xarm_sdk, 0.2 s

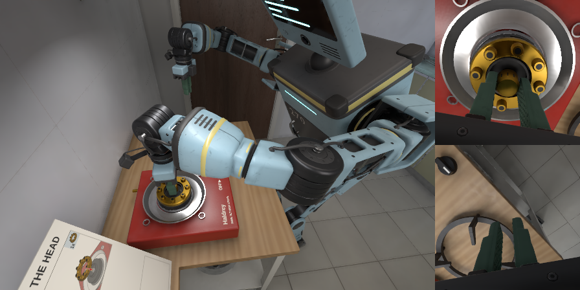R 492 -330 1018, -1 -1 -100, -66 -75 1, 14. L 642 112 963, -1 0 -100, -20 -98 0, 26. Base. Camera 627 474 1415, -24 -71 -67, -94 33 -2
right.set_servo_cartesian([492.0, -330.0, 1017.8, 179.4, 0.0, -41.6])
right.set_gripper_position(109)
left.set_servo_cartesian([641.5, 112.1, 962.9, 179.9, 0.3, -11.7])
left.set_gripper_position(200)
base.move(0.0, 0.0, 0.0)

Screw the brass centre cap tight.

right.set_servo_cartesian([492.1, -330.0, 1018.4, 179.4, 0.0, -41.6])
left.set_servo_cartesian([641.6, 112.0, 963.1, 179.5, 0.1, -39.8])
left.set_gripper_position(149)
base.move(-0.2, -0.1, 0.0)
